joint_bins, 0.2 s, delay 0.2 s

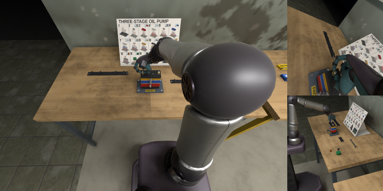R joints -39 13 -33 104 45 42 -66, 505 168 119, 0 0 -100, 68 73 0, 0, tips 10 36 107, 26 56 108, 7 45 69, -10 42 62, -22 40 56. Torso joints 569. Camera 13 155 594, 57 1 -82, 2 -100 0

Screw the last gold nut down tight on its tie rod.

128 128 128 128 128 128 128 0 129 128 128 127 129 128 128 128 128 128 128 128 128 128 128 128
